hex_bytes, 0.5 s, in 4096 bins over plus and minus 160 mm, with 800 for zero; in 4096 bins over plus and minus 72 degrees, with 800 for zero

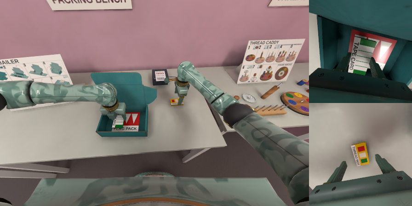R 152 510 431, 1 100 1, -8 -1 100, 85. L -198 514 279, 0 100 1, 100 0 0, 54. Base. Head 0 53. Camera 1375, 0 80 60, 100 0 0

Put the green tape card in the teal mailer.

8008008008008008003947F9806978800800800900800800800800800
